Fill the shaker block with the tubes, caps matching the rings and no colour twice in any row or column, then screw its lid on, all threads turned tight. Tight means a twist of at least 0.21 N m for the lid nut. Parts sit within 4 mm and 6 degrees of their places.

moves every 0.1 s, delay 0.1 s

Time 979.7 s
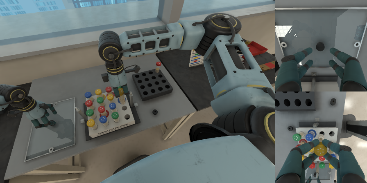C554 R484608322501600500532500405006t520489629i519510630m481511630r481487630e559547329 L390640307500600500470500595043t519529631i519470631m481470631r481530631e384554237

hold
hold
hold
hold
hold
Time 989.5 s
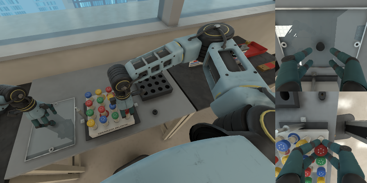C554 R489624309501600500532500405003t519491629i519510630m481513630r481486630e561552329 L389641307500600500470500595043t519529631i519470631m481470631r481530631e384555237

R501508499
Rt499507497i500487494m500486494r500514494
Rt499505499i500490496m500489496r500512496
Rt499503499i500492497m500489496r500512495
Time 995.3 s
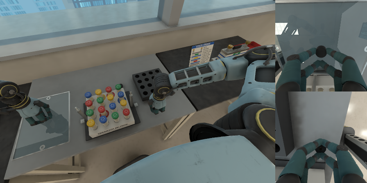C554 R528643321500600500540500408000t521499630i519506631m481501629r481494631e598559313 L390630306500600500469500595019t519518630i519482630m481492629r481502628e383551234

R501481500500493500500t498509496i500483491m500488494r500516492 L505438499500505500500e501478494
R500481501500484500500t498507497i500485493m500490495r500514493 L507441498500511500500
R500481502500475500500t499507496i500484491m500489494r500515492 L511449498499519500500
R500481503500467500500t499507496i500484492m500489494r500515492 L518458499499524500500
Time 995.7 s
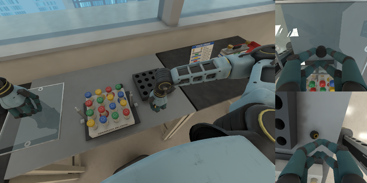C554 R528637321500600501549500413000t519497630i519507632m481502630r481492632e600557312 L391610306500600501476499597019t519518630i519482630m481492629r481502628e383543231

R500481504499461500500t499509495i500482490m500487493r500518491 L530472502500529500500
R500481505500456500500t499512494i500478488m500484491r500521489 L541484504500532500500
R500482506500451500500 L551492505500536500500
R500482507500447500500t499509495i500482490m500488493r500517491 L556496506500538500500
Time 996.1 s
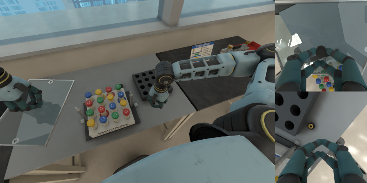C554 R528631323500600500582500443000t519497630i519507632m481502630r481492632e601556311 L401602307500600500509500600019t519518630i519482630m481492629r481502628e384540231

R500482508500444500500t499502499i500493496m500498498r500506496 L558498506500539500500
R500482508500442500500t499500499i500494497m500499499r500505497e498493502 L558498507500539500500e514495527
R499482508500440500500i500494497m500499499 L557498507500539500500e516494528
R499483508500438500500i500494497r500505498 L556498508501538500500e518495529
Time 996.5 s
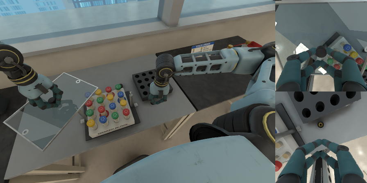C554 R527625326500600500600500504000t519496630i519508632m481504630r481491631e601555310 L420601309500600500552500585019t519518630i519482630m481492629r481502628e387539239

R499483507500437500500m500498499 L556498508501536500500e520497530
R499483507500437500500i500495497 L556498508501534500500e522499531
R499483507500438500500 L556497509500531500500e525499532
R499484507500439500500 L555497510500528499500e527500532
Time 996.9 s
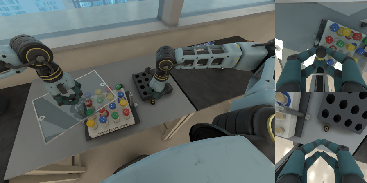C554 R527619329500600500572500569000t519495630i519508631m481505630r481492631e601553310 L439601312500600500582500557019t519518630i519482630m481492629r481502628e394537249

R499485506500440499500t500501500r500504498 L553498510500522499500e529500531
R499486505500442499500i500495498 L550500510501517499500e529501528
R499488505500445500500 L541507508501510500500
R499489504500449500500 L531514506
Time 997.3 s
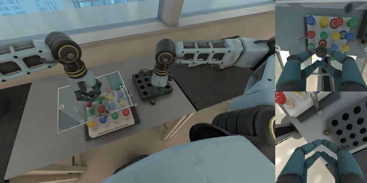C554 R527614331500600500512500599000t519495630i519508631m481505630r481492631e600551311 L457602316500600499594500534019t519518630i519482630m481492629r481502628e403537259

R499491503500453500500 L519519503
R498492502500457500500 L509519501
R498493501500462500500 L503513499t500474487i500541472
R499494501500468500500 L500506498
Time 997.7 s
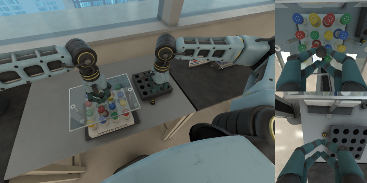C554 R526611333500600500459500591000t519495630i519508631m481505630r481492631e599551311 L463608317500600499595500531019t519518630i519482630m481492629r481502628e409540264

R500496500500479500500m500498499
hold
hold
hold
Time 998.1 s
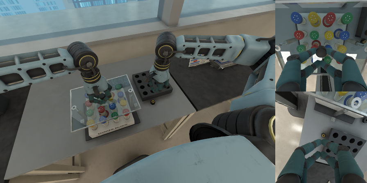C554 R526610333500600500439500579000t519495630i519508631m481505630r481492631e599551311 L463609317500600500595500532019t519518630i519482630m481492629r481502628e409541265

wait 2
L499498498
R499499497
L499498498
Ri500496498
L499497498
